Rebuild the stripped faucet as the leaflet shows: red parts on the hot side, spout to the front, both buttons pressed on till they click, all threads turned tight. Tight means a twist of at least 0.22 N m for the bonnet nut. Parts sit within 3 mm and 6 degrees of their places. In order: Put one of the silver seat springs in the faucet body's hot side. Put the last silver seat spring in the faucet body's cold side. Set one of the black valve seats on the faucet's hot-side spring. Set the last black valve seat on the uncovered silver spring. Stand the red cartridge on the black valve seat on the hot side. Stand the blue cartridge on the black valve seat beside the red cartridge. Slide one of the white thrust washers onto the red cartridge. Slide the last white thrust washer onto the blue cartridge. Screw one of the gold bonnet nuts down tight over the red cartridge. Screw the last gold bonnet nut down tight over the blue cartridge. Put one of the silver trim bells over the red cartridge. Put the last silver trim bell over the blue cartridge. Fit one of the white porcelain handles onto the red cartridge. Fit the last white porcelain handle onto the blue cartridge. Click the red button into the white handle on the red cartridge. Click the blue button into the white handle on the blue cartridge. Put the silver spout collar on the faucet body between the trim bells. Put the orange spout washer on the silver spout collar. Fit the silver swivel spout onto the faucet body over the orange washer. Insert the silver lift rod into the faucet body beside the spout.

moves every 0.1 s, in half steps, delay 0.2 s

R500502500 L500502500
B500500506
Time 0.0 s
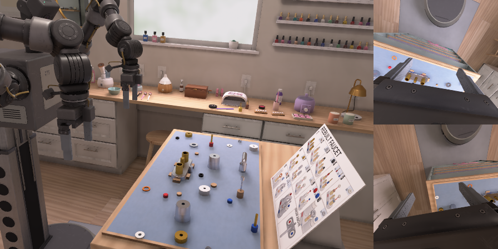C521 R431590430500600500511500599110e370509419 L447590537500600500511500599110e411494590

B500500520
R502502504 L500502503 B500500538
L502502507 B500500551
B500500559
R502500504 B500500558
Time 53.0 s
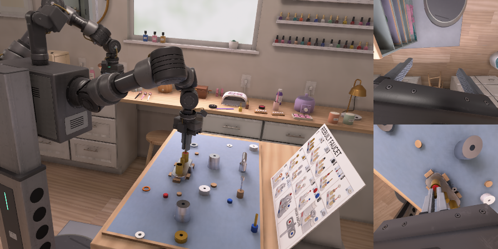C521 R506631522500600500579500439007e487538469 L406600631500600500411500545110e345504616

R500504500500500500511
hold
hold
R500502500
R500498500
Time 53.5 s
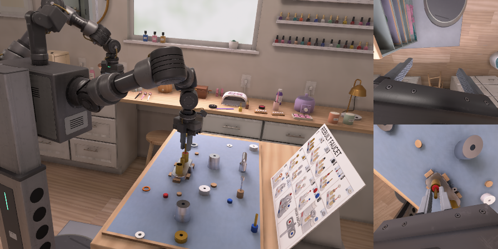C521 R506631522500600500579500439018e487538469 L406600631500600500411500545110e345504616

R500478500
R499454499
R501430496
R507416487
R520420461
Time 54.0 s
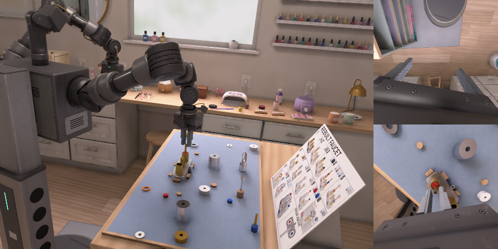C521 R506622522500600500579500439018e483532468 L406600631500600500411500545110e345504616

R534438434499500501503
R548474413
R553506405500500500500
R556522402
R554524403
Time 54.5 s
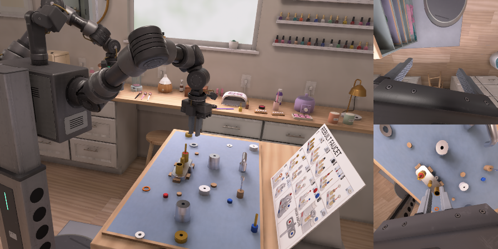C521 R516609504500600500579500439021e472526462 L406600632500600500411500545110e345504616

R553524402
R553524402
R553524402
R556526402499500499503
R556526402
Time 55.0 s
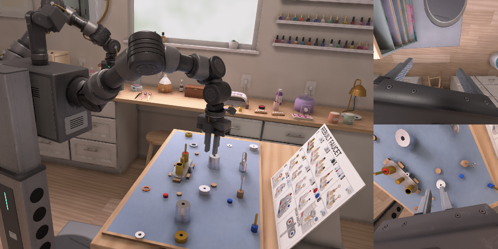C521 R530614478500600501579501439021e473529459 L406600632500600500411500545110e345504616

R556526402
R554526403
R553526402
R553526405
R554528403
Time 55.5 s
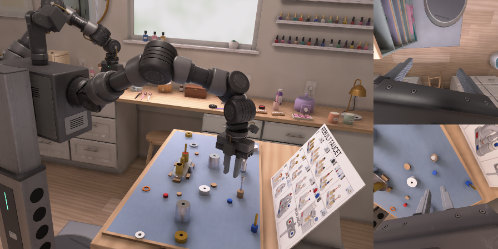C521 R545620451500600501579501439024e483537464 L406600631500600500411500545110e345504616

R554530403
R550532410499500499500
R536534435e534610504
R520534461e511576494
R506522481
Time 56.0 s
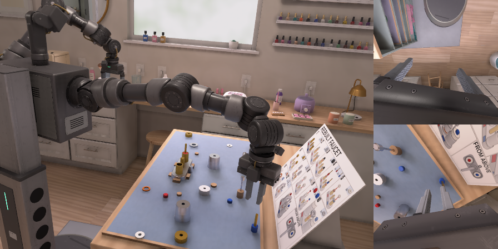C521 R558627428500600501579501439024e498564472 L407600631500600500411500545110e345504616

R501510496
hold
hold
hold
hold
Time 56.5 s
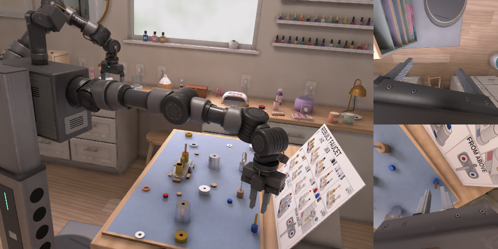C521 R559629426501600500579500439024e499569471 L406600632500600500411500545110e345504616

hold
R499502499
hold
hold
hold
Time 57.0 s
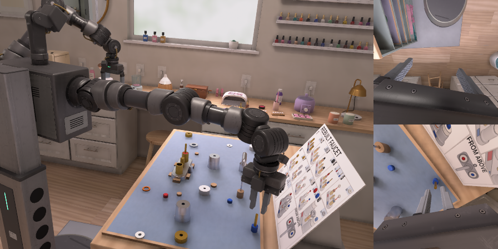C521 R559630426500600500579500439024e499569471 L406600632500600500411500545110e345504616

R499518499
R499534501
R499544501
R501542499
R500532497
R499518499
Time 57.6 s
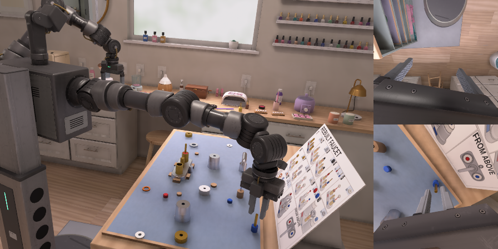C521 R559637426500600500579500438024e499573471 L406600631500600500411500545110e345504616

R499510499
hold
R501506499
R500504497
R499502499500500500476
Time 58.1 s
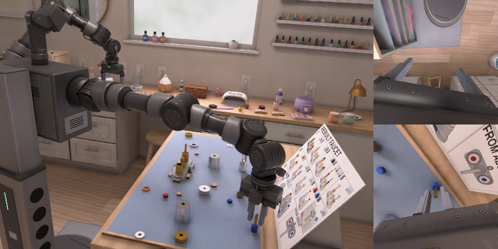C521 R559640426500600500579500438024e499574470 L406600631500600500411500545110e345504616

hold
hold
hold
hold
hold
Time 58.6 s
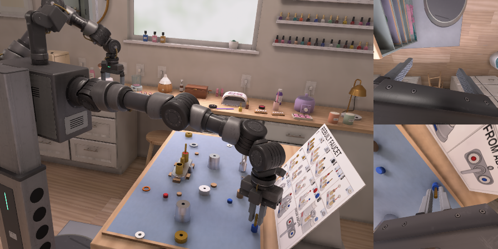C521 R559640426500600500579500438007e499573470 L406600631500600500411500545110e345504616

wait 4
R500502500
hold
hold
R495484506
R486468515e502462510
R470464535e489422498
R453470557e461390472
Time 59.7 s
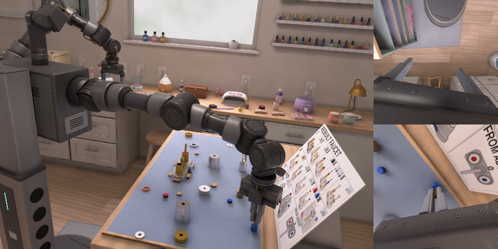C521 R558638427501600500579499438007e499570471 L407600631500600500411500545110e345504616

R439470572e436386446
R431474575
R429480576
R431484578
R432486579
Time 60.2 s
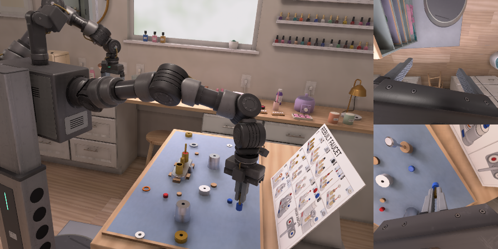C521 R544630444501600499579499439007e482546457 L406600631500600500411500545110e345504616

R431486580e447456478
R431484580
R430484582501500501500
R431484580
R432486579
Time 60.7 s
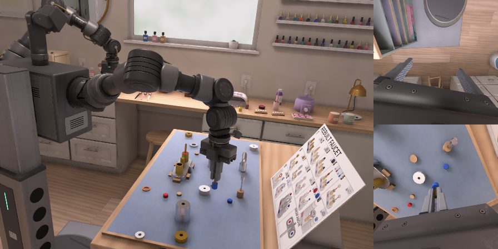C521 R527625465501600499579499439007e468537450 L406600632500600500411500545110e345504616

R431488580
R431488580
R432488579
R436492575
R451504556e506500503
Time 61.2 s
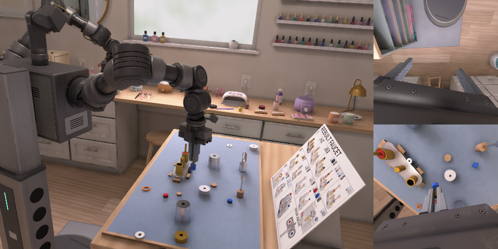C521 R509621486501600499579499439007e463534448 L406600631500600500411500545110e345504616

R470516535e510508501
R487518517
R495510506
hold
hold
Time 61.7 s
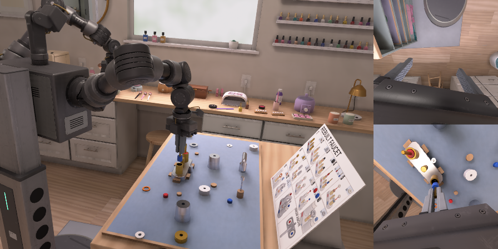C521 R500622496500600500579500439007e465535449 L406600631500600500411500545110e345504616

hold
hold
R503512503
R503522506
R502520504
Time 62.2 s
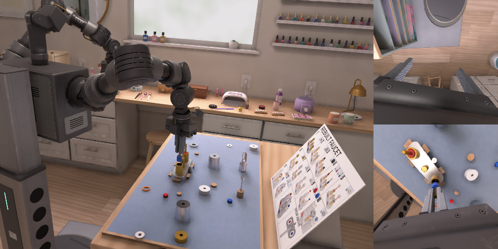C521 R500622496500600500579500439007e466536449 L406600631500600500411500545110e345504616

R500514500
R500512500
R499512501
hold
hold
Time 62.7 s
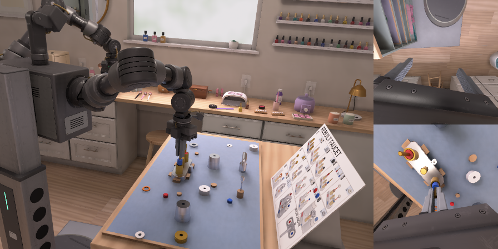C521 R500626497500600500579500439007e468538449 L406600631500600500411500545110e345504616

hold
hold
R499514499
R499526499
R500524500
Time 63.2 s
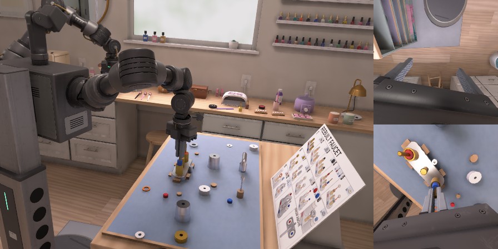C521 R500627497500600500579500439007e468538449 L406600631500600500411500545110e345504616

R500516500
hold
hold
hold
R500504500
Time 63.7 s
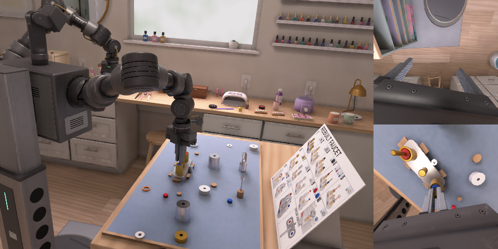C521 R500631497500600500579500439007e469540449 L406600631500600500411500545110e345504616

R500504500500500500511
hold
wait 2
R500500500
R500490500
R499478499
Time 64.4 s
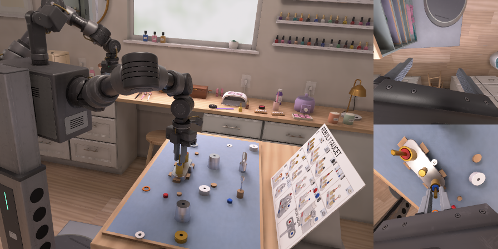C521 R500631497500600500579500439018e469540449 L406600631500600500411500545110e345504616

R499464499
R499456501e476460508
R499462501e476454514
R499474501e481460515
R500488500
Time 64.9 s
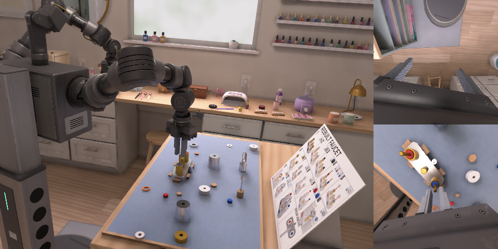C521 R500621497500600500579500439018e465533450 L406600631500600500411500545110e345504616

hold
hold
hold
B501500499
B509500492
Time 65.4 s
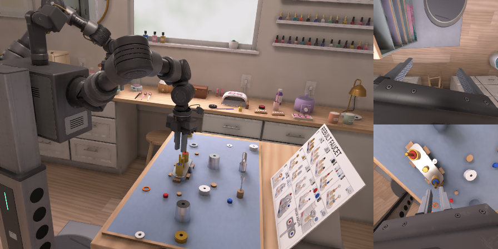C521 R500620497500600500579500439018e464531451 L406600631500600500411500545110e345504616

B524500479
R503502503 B539499465
B546498458
L507508507 B545498460
B536499469
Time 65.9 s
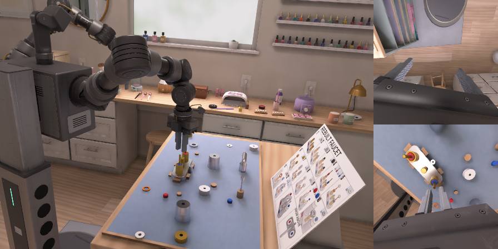C521 R503619497500600500573500432018e463530454 L422600639500600500415500552110e359504629

B521499482
R493500493
hold
hold
hold
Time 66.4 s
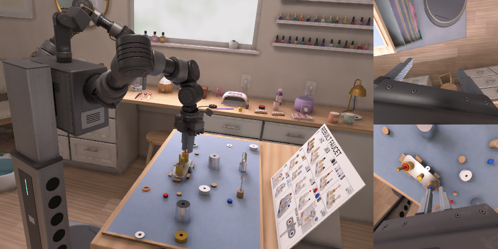C521 R506620496500600500569500427018e463531456 L434600643500600500418500558110e370504637

hold
hold
hold
L496500499
hold
